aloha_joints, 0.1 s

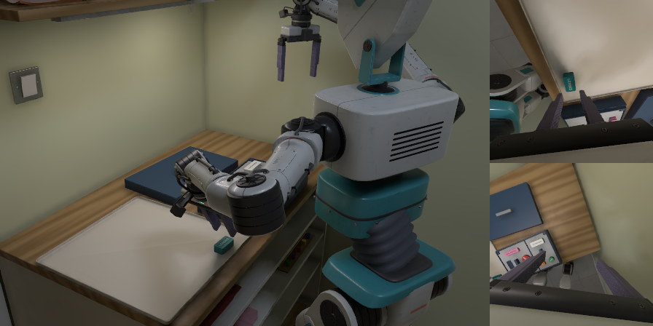R joints 120 13 -94 51 -68 110 -139, 540 -119 1147, 0 0 -100, 0 -100 0, 128. L joints 86 132 -101 140 107 -64 -64, 204 351 866, 21 -43 -88, 90 43 0, 42. Torso joints 320. Base. Camera -667 833 1523, 77 -48 -42, -52 -85 2
[1.501, 2.304, -1.762, 2.440, 1.865, -1.126, -1.120, 0.33, 2.092, 0.220, -1.646, 0.888, -1.188, 1.918, -2.424, 1.00, 0.320, 0.000, 0.000, 0.000]

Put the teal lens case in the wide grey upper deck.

[1.501, 2.301, -1.805, 2.422, 1.851, -1.100, -1.155, 0.33, 2.090, 0.223, -1.647, 0.894, -1.189, 1.914, -2.422, 1.00, 0.322, 0.000, 0.000, 0.000]
